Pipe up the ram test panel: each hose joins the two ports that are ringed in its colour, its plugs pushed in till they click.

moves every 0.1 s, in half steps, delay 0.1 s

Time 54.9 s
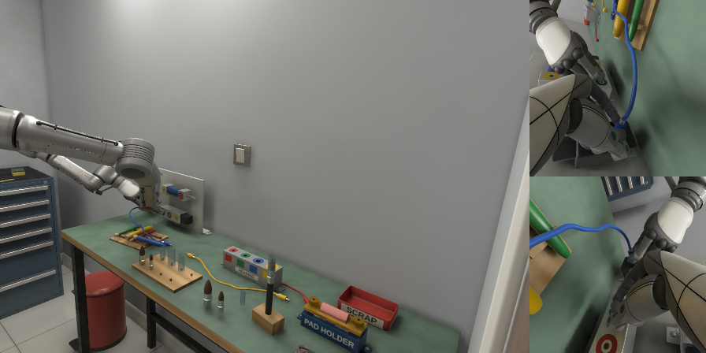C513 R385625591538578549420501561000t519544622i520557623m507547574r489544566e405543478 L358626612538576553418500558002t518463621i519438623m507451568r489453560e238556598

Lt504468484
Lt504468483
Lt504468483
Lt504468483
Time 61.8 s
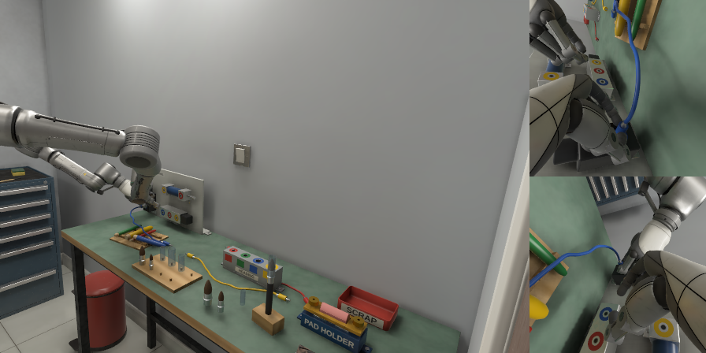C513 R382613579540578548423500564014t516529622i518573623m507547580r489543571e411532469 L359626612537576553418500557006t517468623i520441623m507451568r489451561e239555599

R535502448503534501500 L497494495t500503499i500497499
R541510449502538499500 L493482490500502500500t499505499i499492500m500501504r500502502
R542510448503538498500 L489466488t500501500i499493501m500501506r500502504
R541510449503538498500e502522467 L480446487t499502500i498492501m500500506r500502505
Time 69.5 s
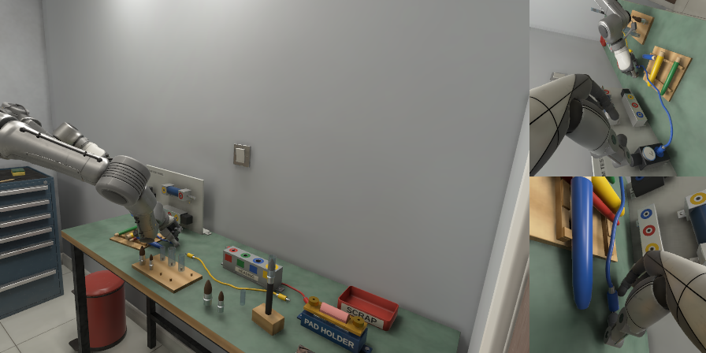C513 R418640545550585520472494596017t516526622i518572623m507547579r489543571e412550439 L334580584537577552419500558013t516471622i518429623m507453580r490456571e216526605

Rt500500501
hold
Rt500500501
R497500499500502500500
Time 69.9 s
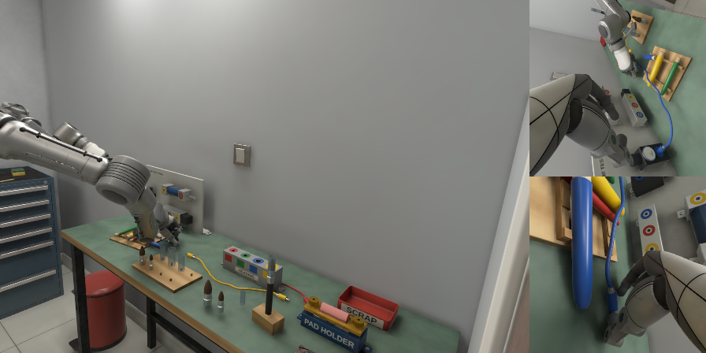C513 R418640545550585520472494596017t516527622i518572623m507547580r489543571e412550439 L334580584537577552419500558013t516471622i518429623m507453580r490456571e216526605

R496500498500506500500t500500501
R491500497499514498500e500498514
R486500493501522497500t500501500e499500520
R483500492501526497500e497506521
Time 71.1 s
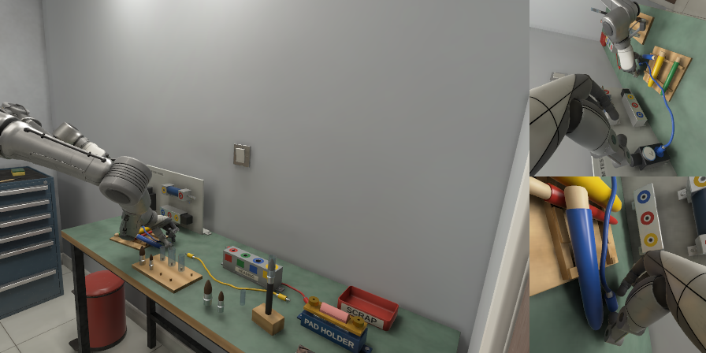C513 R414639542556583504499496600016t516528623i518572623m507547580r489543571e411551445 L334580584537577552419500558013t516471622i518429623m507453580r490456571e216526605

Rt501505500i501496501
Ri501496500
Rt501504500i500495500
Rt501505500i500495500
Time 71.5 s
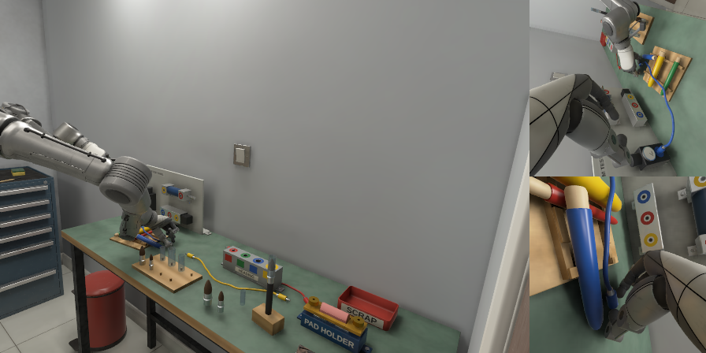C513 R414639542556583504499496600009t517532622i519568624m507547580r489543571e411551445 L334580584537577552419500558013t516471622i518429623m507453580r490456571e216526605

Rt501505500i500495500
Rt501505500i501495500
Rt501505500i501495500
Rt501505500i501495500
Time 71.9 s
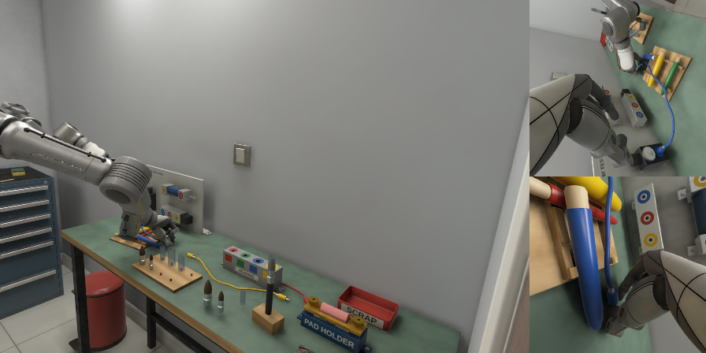C513 R414639542556583504499496600001t518538622i519562624m507547580r489543571e411551445 L334580584537577552419500558013t516471622i518429623m507453580r490456571e216526605

Rt501505500i500495500
R499500498t500501500
Rt501510496i502490494m500500499r500500499
Rt502519490i504482487m500500496r500500497
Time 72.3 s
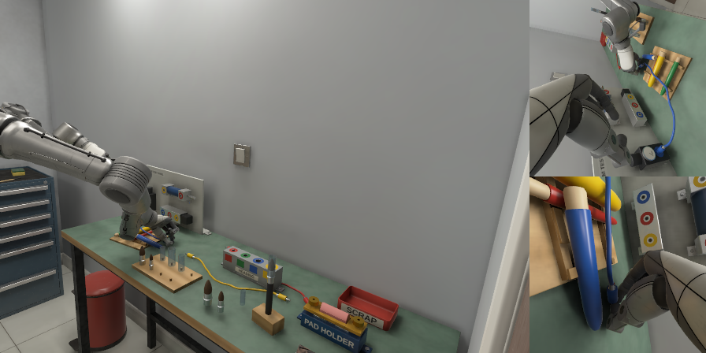C513 R414639543556583504499495600000t518541623i519558624m507547580r489543571e411551445 L334580584537577552419500558013t516471622i518429623m507453580r490456571e216526605

Rt503527485i505477482
Rt502523488i504481486m500500497r500500497
Rt502521490i504482488m500500497r500500497
Rt501515493i502486492m500500497r500500497
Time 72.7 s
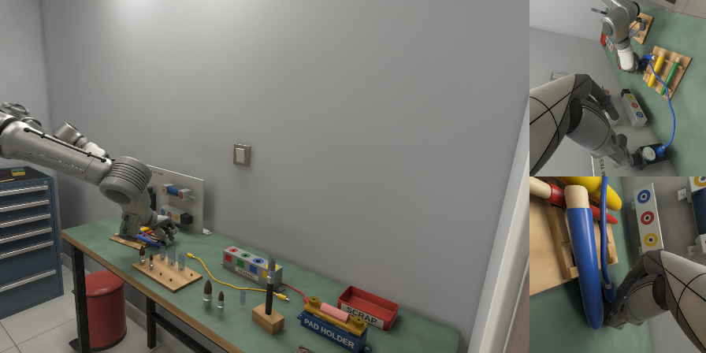C513 R414640542556583504499496600000t519546620i520554621m507547576r489543568e411551445 L334580584537577552419500558013t516471622i518429623m507453580r490456571e216526605

Rt501510496i502491495m500500497r500500497
Rt500510496i501491496m500500497r500501497
Rt501510496m500500497r500501497
Rt501511495m500500497r500501497
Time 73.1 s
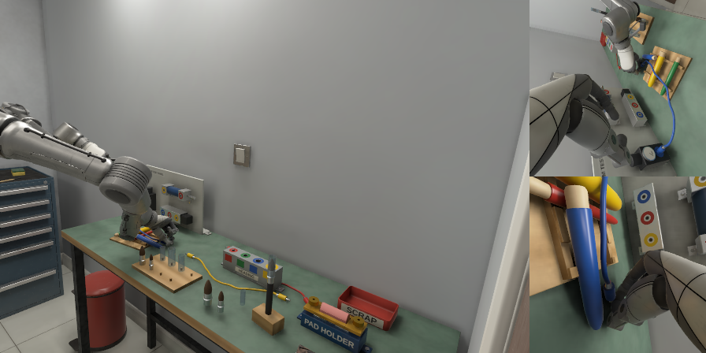C513 R414640542556583504499496600000t519545621i520555622m507547572r489544563e411551445 L334580584537577552419500558013t516471622i518429623m507453580r490456571e216526605

R498498501t501511495i502490495m500500497r500501498
Rt501512495m500501498
Rt501512495m500501498r500502499
Rt501513495i502489494
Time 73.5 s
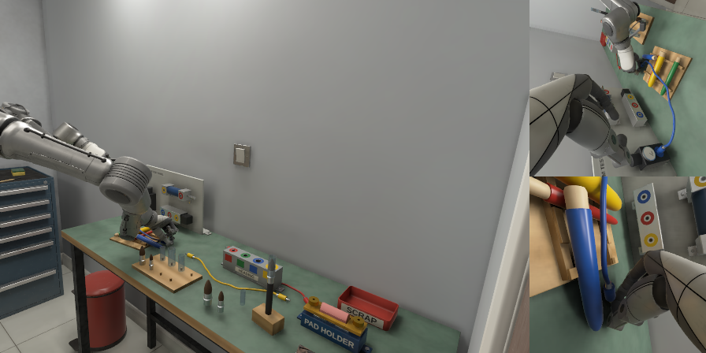C513 R414640543556583504499496600000t519544622i520555622m507548568r489545561e411551445 L334580584537577552419500558013t516471622i518429623m507453580r490456571e216526605

Rt502516493i503486492
Rt502517492i503485491
R499494498t501510495i501491494m500499503r500499502
R502486499t499497499i500505499m500497506r500499506
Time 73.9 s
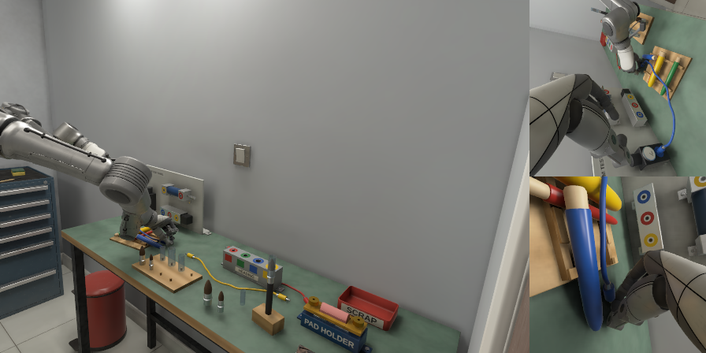C513 R414640543556583504499496600000t519545622i520555622m507548568r489547560e411551445 L334580584537577552419500558013t516471622i518429623m507453580r490456571e216526605

R502476499503498501500t498488500i498514501m499500509r500497509
R499472498501494502500t498487501i496514502m499501508
R492478496501486504500i497510502m500501507r500499505
R489486495500478507500
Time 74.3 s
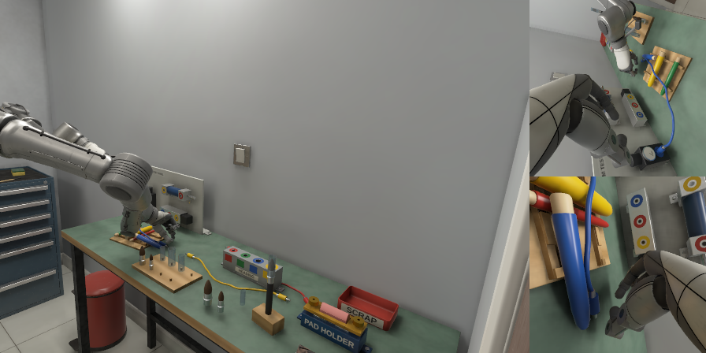C513 R414635543555583506496495600008t517534622i519568624m506548578r489544569e412549443 L334580584537577552419500558013t516471622i518429623m507453580r490456571e216526605

R485492496502472511500
R485494496502466511500
R482498495501464512500
R484498494502466513500
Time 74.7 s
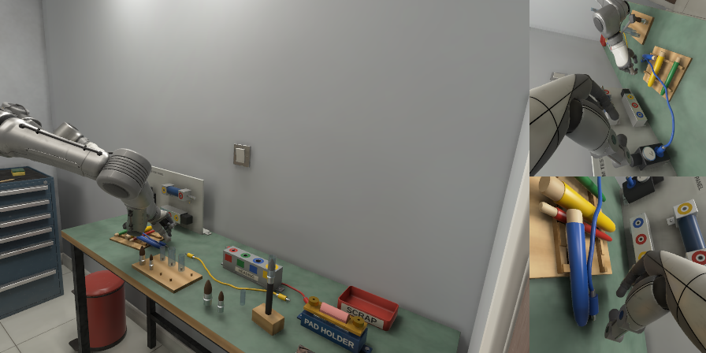C513 R411634542547587518475493597011t517532622i518570624m507547580r489544571e413545438 L334580584537577552419500558013t516471622i518429623m507453580r490456571e216526605

R482498495502466513500
R485498496502468511500
R488498496501476509500
R492498496502484506500
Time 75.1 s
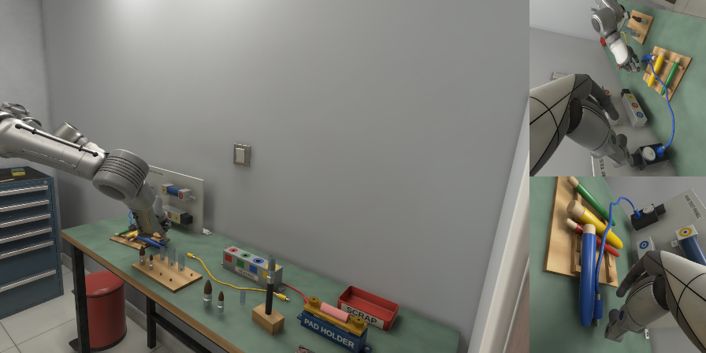C513 R407634542534590528454490588011t517532622i518570624m507547580r489544571e413545433 L334580584537577552419500558013t516471622i518429623m507453580r490456571e216526605

R496498498
hold
hold
hold
R501498497497508499500t500498500i500501500
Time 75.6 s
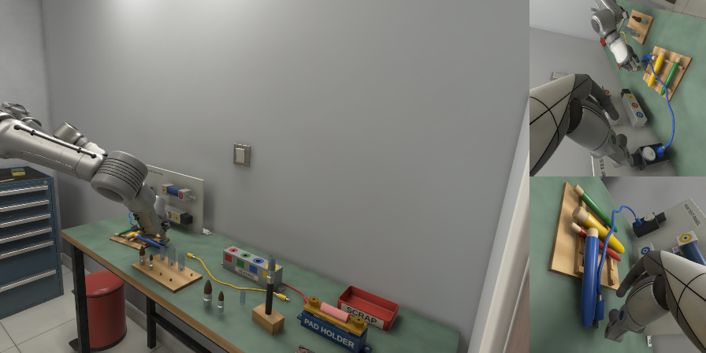C513 R407634542531590531449488585011t517532622i518570624m507547580r489544571e413546432 L334580584537577552419500558013t516471622i518429623m507453580r490456571e216526605

R503500493497518499500
R504502488496528498500
R506506484495536496500e504490517
R507504486497538495500e503490519
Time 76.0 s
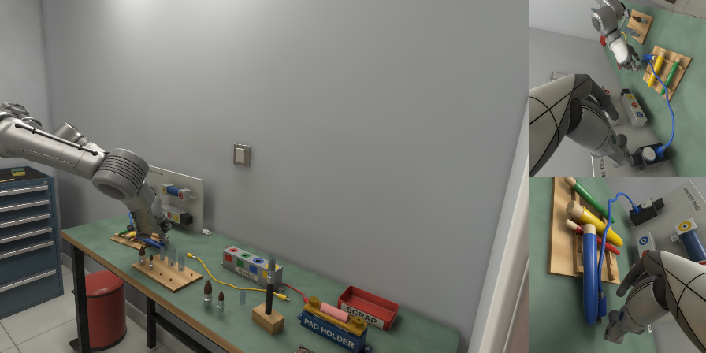C513 R408635540535591523463491593013t516530622i518571624m507547580r489544571e413544433 L334580584537577552419500558013t516471622i518429623m507453580r490456571e216526605

R507506486497536495500e502496521
R508506487495534496500e499504520
R507510488495528496500
R502514492498518497500
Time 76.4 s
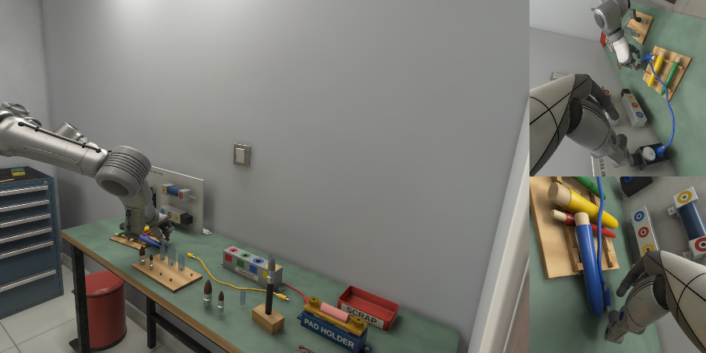C513 R411636537542590510488494599013t516530622i518571624m507547580r489544571e414543436 L334580584537577552419500558013t516471622i518429623m507453580r490456571e216526605

R498516497499508498500
R493512500
R488506501
R484500501
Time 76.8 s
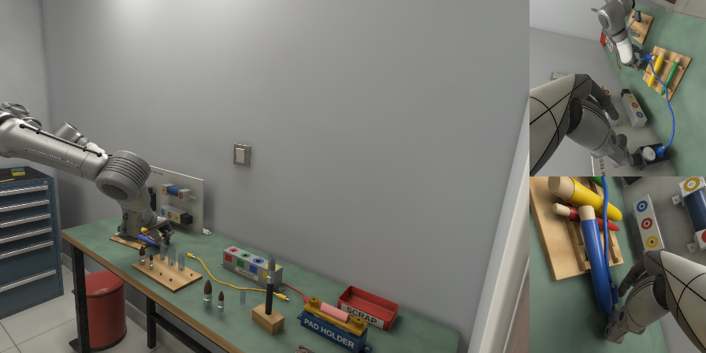C513 R410640536543590507494495600013t516530622i518571624m507547580r489544571e413546437 L334580584537577552419500558013t516471622i518429623m507453580r490456571e216526605

R482498502
R482498502
R484498501
R486498500
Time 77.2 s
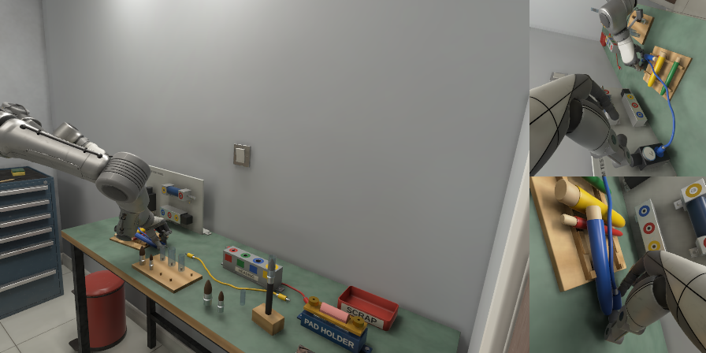C513 R407640537544590507494495600013t516530622i518571624m507547580r489544571e413548438 L334580584537577552419500558013t516471622i518429623m507453580r490456571e216526605

R488496501
hold
R497498499
hold
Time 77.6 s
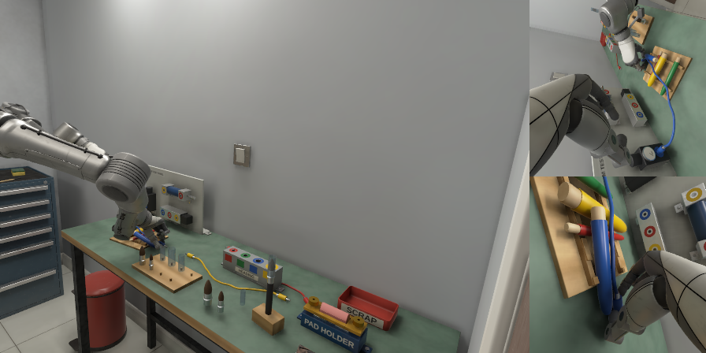C513 R405639537543590507494495600013t516530622i518571624m507547580r489544571e412548439 L334580584537577552419500558013t516471622i518429623m507453580r490456571e216526605

hold
R495496496
R492496496t500502500i500498500
Rt501505500i501494500
hold
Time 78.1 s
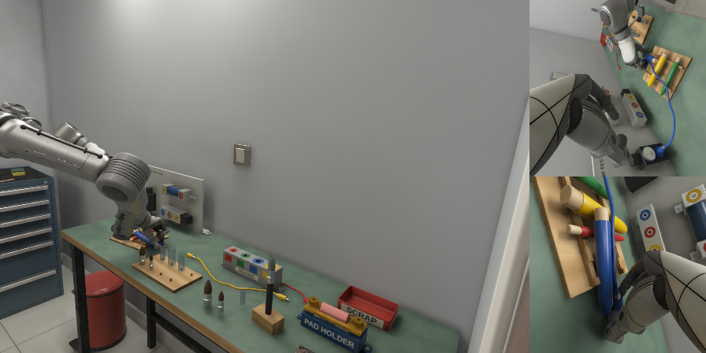C513 R405639536543590507494495600012t516530622i518570624m507547580r489544571e412548438 L334580584537577552419500558013t516471622i518429623m507453580r490456571e216526605

Rt501505500i501494500
Rt501505500i500494500
Rt501505500i500494500
Rt501505498i501494497m500500499
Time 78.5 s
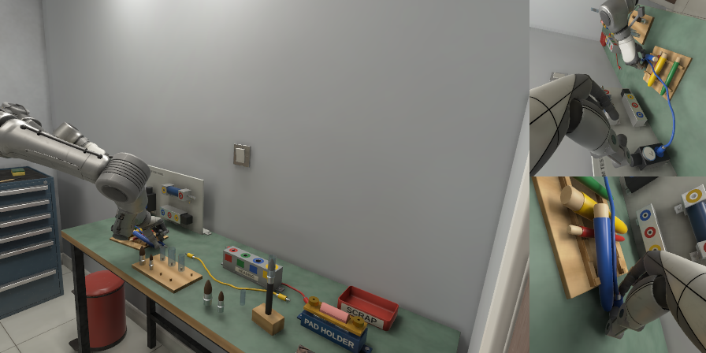C513 R405639536543590507494495600004t517535623i519564625m507547580r489544571e412548438 L334580584537577552419500558013t516471622i518429623m507453580r490456571e216526605

Rt501515494i503485491m500500497r500500497
Rt502525488i505476484m500500496
Rt503526488r500500497
Rt502520492i503484491m500500497r500500497
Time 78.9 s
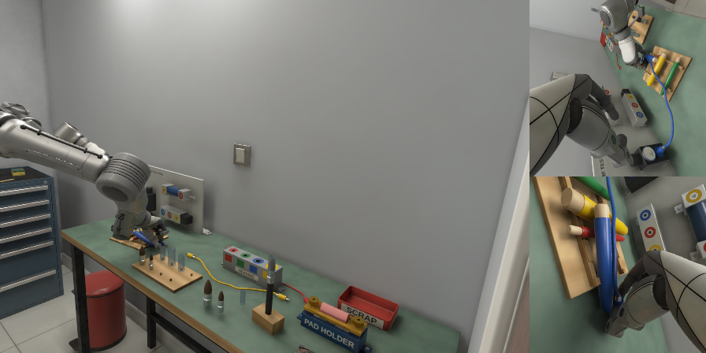C513 R405639536543590507494495600001t517537622i520560622m507547577r489544568e412548438 L334580584537577552419500558013t516471622i518429623m507453580r490456571e216526605

Rt501514495i502490495m500500497r500500497
Rt501512496i501491496m500500497r500500497
Rt501512496m500500497r500501497
Rt501512496m500500497r500501497
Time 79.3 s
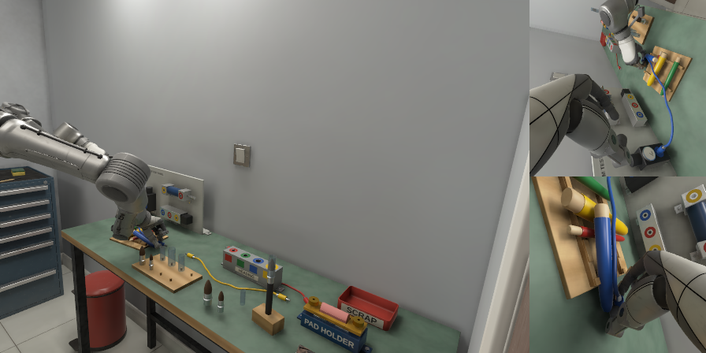C513 R405639536543590507494495600001t517537622i520561623m507547573r489544565e412548438 L334580584537577552419500558013t516471622i518429623m507453580r490456571e216526605

Rt501512495m500500497r500501497
R499494498t501512495m500500497r500501497
R500488500t501512495m500501497
R499480503500498500500t501512495r500501499
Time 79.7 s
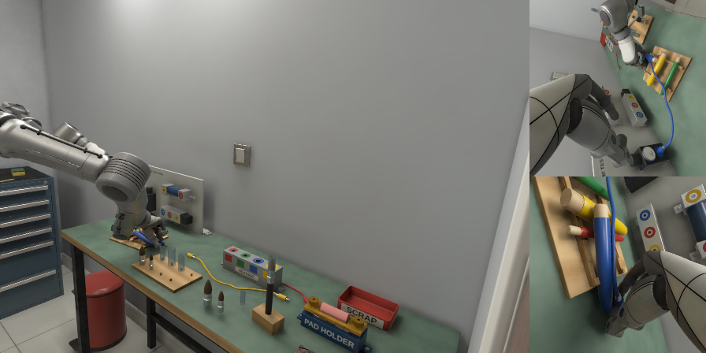C513 R405639536543590507494495600001t517537622i520561623m507547569r489546561e413548438 L334580584537577552419500558013t516471622i518429623m507453580r490456571e216526605

R499470506501496497500t501512496
R494456506502492496500t501512496e509468506
R490442507503488493500
R483434511503482491500
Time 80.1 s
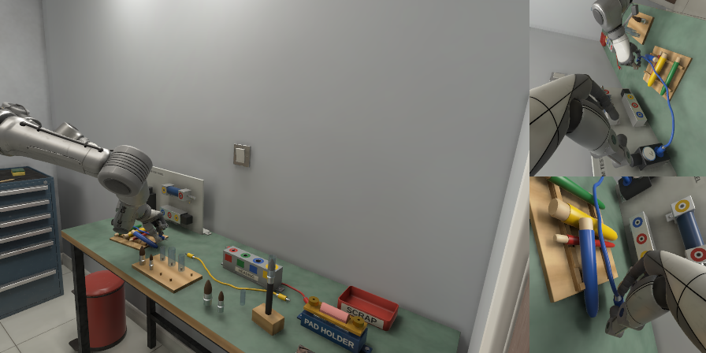C513 R404631538545589510490494599002t517537622i520561623m507548568r489546560e414543438 L334580584537577552419500558013t516471622i518429623m507453580r490456571e216526605

R477430515503478491500
R471430522505474489500
R470432527506472487500
R468434531506470487500t501514495i501489495e505460518
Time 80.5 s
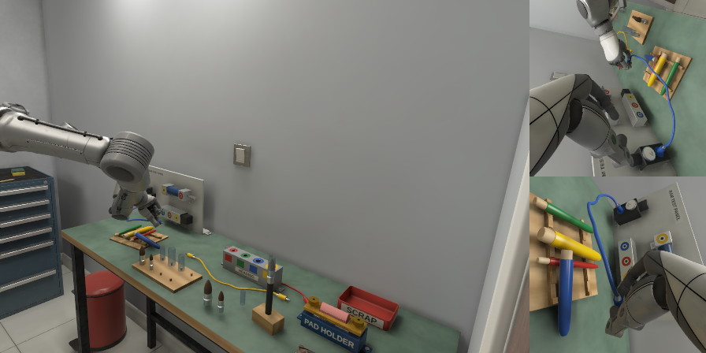C513 R400617542549584521472493596002t517537622i520561623m507548568r489546560e416535438 L334580584537577552419500558013t516471622i518429623m507453580r490456571e216526605

R466438532506468487500t501514495e504460521
R464446536506468487500t502514495
R462454540507468486500t502514495
R456464546507468486500t502517493i503487493 L499498498
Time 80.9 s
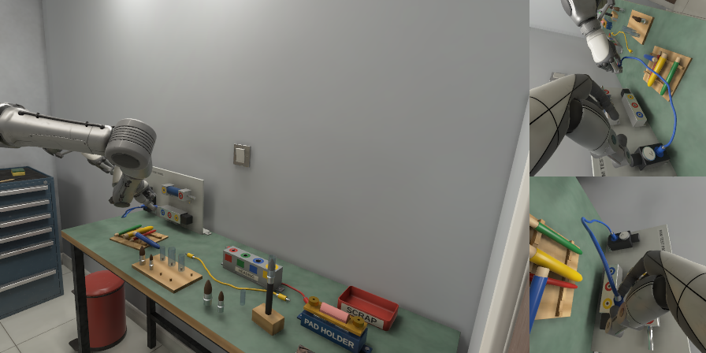C513 R392604551551578536450493586002t517537622i519561623m507548568r489546560e416527441 L334580584537577552419500558013t516471622i518429623m507453580r490456571e216526605

R452472551506468487500t502520492i503484491
R451478556506470487500t503522490i504481489
R448484556506470487500t503524489i502479487
R454486550506472487500t503525488i501477485e492496553
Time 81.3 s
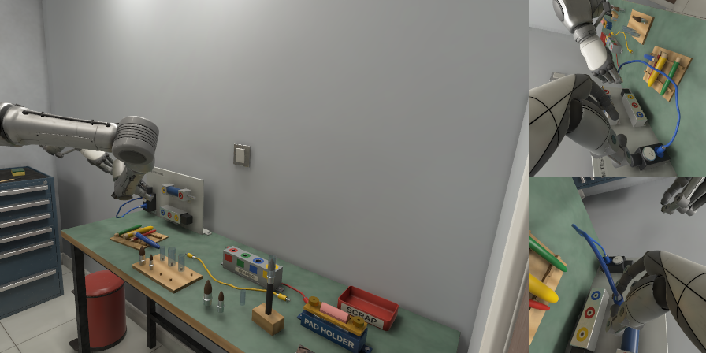C513 R382599563549571551431496572000t518538621i521561623m507548568r489546560e416526450 L334580584537577552419500558013t516471622i518429623m507453580r490456571e216526605

R461486543505476489500t503526488
R472488530504482492500t503523489i505479487
R482492517502490496500t502519492i503483491m500501499
R492496506502496499500t502518492i503484491r500501499
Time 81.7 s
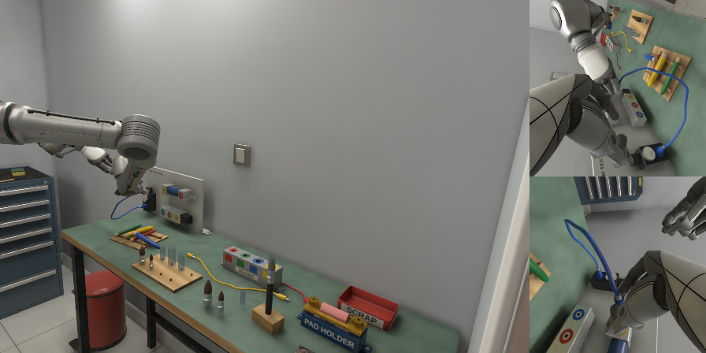C513 R375596571545565561420500560000t518538621i519561623m507548568r489546560e414525459 L334580584537577552419500558013t516471622i518429623m507453580r490456571e216526605

R496498501t502513495i502489495
Rt501511496i500491496
Rt501511496i499490495
Rt501511496
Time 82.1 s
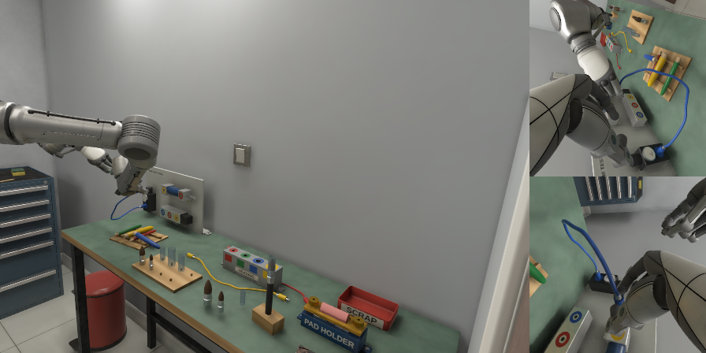C513 R374596572545565561420500559001t518538621i520562623m507549567r489547559e414525460 L334580584537577552419500558013t516471622i518429623m507453580r490456571e216526605

hold
R501502502500498500500
R506510508498496501500
R511526517495494503500
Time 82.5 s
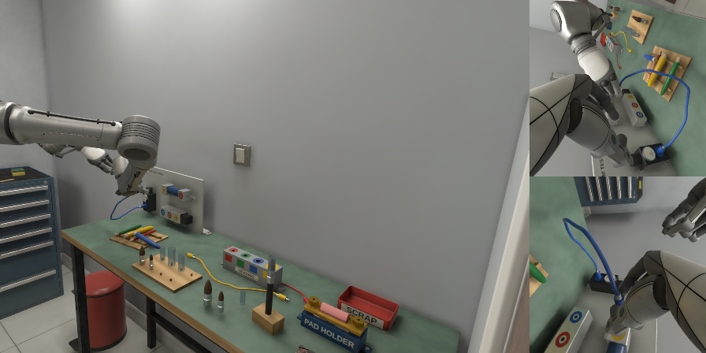C513 R375597573544565562419500559002t518538621i519562623m507549567r489547559e414525460 L334580584537577552419500558013t516471622i518429623m507453580r490456571e216526605

R518542527493494504500
R518556531493492504500t501512496i502489495r500500501
R517564529495494503500t501513495i502488494
R512568526497496502500t502516493i503485492
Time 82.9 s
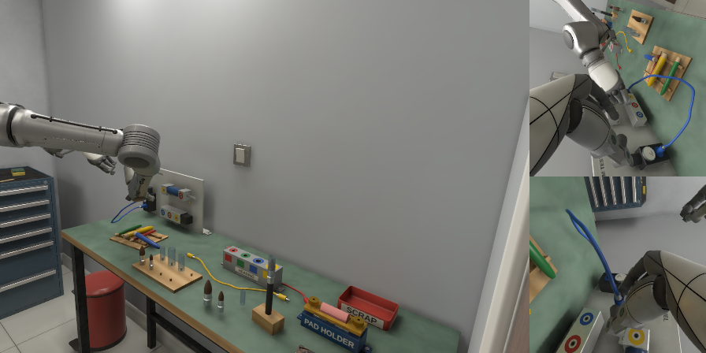C513 R378607579539569561416500554002t518538621i519562623m507549567r489547560e412532464 L334580584537577552419500558013t516471622i518429623m507453580r490456571e216526605

R509568521t502519492i503483491
R508564519t502522491i504480489
R509556518t503524489i503478486
R509542518t503525488i501477485
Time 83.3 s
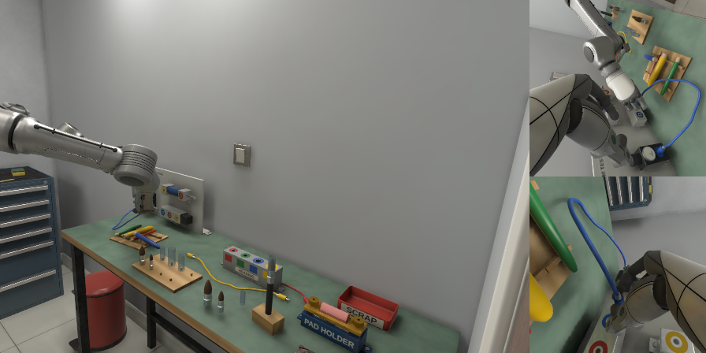C513 R380622584538570560415500553000t518539621i522561623m507549567r489547560e408546467 L334580584537577552419500558013t516471622i518429623m507453580r490456571e216526605

R510526515t503522490i503479487
R508512512t502520491i504481488
R506504508t502520491
Rt502521491
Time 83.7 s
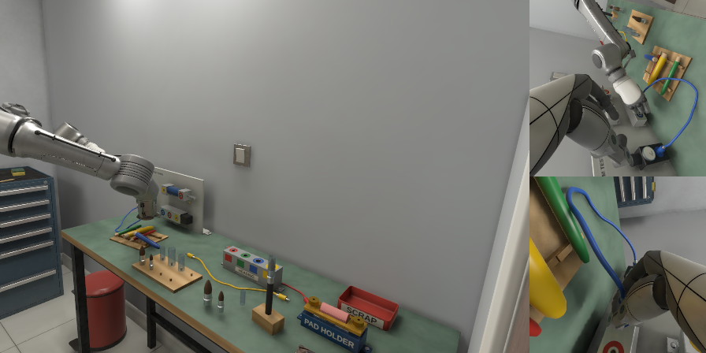C513 R383628587538570560415500553000t519545619i520555620m507549567r489547560e405553469 L334580584537577552419500558013t516471622i518429623m507453580r490456571e216526605

R500498500t499496503i499503503m499498513r500496511
Rt499499503i499500503
Rt500500502
Rt500501500i500501500
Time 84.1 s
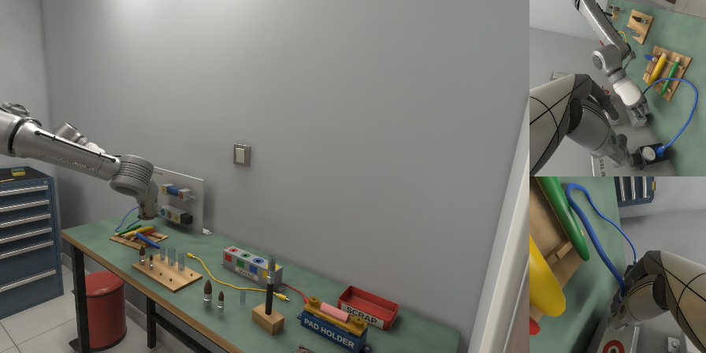C513 R383628588538570560415500553000t518543622i519557624m506547578r489543570e405554469 L334580584537577552419500558013t516471622i518429623m507453580r490456571e216526605

Rt500506498i501494497m500500498r500501498
Rt500505498i501495497m500500497r500500497
R497500499t501513495i502486493m500500496r500500497
R492502503499500503500t501507498i501494497m500500497r500500497
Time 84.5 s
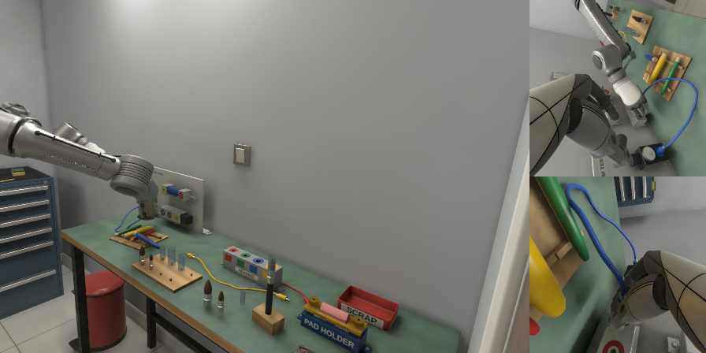C513 R383628588538570560415500553000t519544622i520556623m506547577r489544569e405554469 L334580584537577552419500558013t516471622i518429623m507453580r490456571e216526605

R486504504498502504500t500502499i499498499m500500497r500500497
R482506505496502505500i498499499m500500497r500500497
R478508507496502505500t500501499r500501498
R477512508496502505500
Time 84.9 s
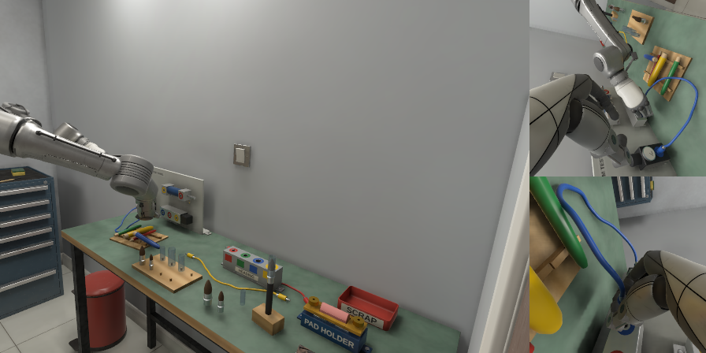C513 R380629589536572559416498554000t519544622i520556624m507547573r489544565e404554472 L334580584537577552419500558013t516471622i518429623m507453580r490456571e216526605

R478514507497502507500r500501500
R481516508497502507500m500500501
R482518505496502505500
R483520504496502505500
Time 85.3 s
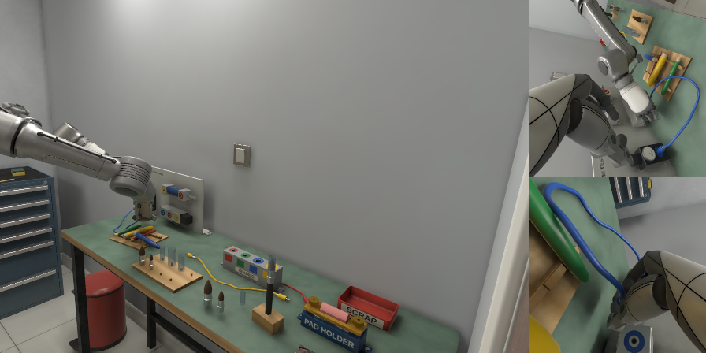C513 R375633591534576556417496555000t518543622i520556624m507547573r489545565e401556475 L334580584537577552419500558013t516471622i518429623m507453580r490456571e216526605

R488520503
R489520502499500503500
R494514502
R496510501r500500501
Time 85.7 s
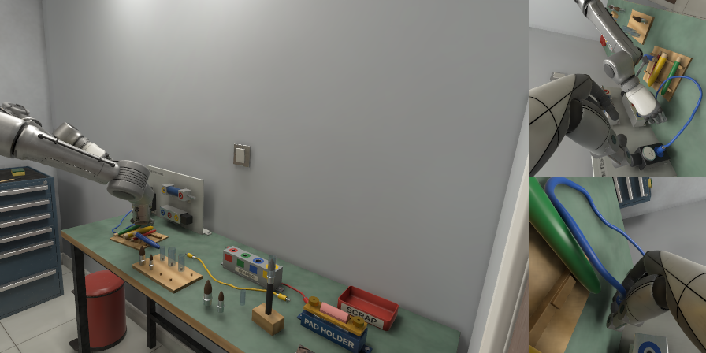C513 R373638592532577555417495556000t518543622i520556624m507547573r489545565e399560477 L334580584537577552419500558013t516471622i518429623m507453580r490456571e216526605

R497508499
R499504498
Ri501498499
hold
Rr500500499
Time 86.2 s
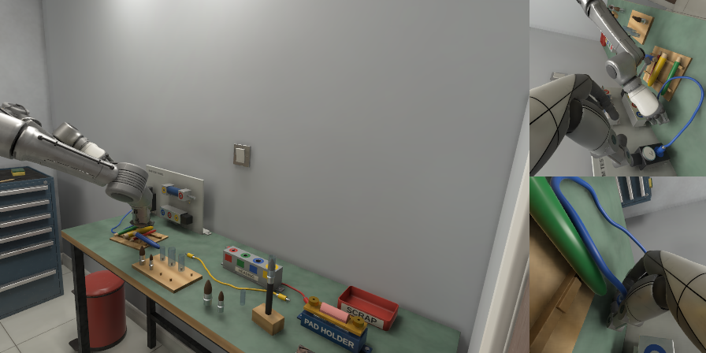C513 R373639593532577555417495556000t518543622i520556623m507547573r489545566e398562477 L334580584537577552419500558013t516471622i518429623m507453580r490456571e216526605

hold
Ri500499499
R501500497t499497500i499504500m500500502r500499502
R502498499t498489500i498513500r500499505
R503494505t498486500i498516501m500500502r500499506
R504492509t498488500i498513501m500500502
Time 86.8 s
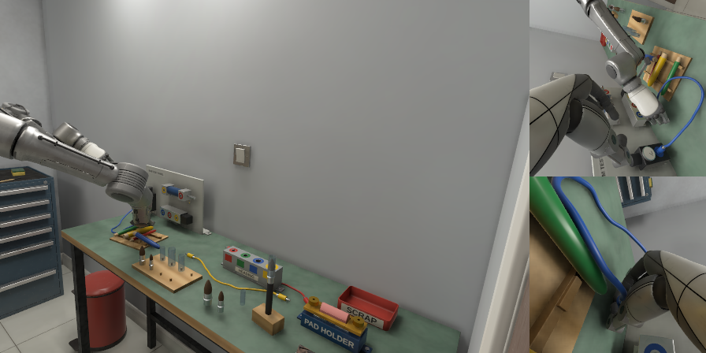C513 R373639593532577555417495556000t518540622i520561623m507547575r489544567e398561477 L334580584537577552419500558013t516471622i518429623m507453580r490456571e216526605

R504494509i499506500m500500505
R507496510i499501500
R507496510t500501500
R504494509i500499500
